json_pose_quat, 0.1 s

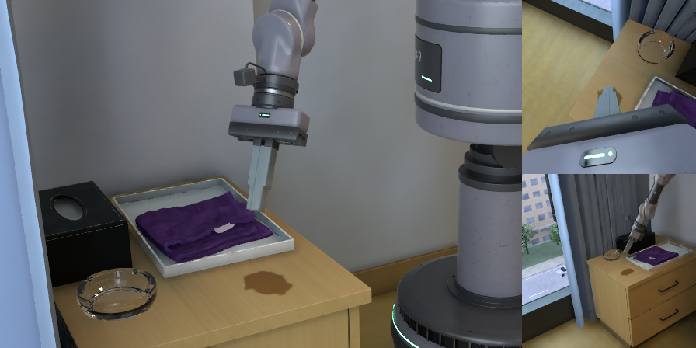R 547 374 665, 27 42 -87, 85 -53 1, 0. Camera 701 1574 1136, -13 -93 -33, -99 15 -5
{"arm": {"position": [0.547, 0.374, 0.665], "rotation": [0.121, -0.845, -0.469, -0.226], "gripper": 0.000}}

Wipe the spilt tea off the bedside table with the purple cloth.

{"arm": {"position": [0.546, 0.383, 0.652], "rotation": [0.127, -0.841, -0.475, -0.226]}}
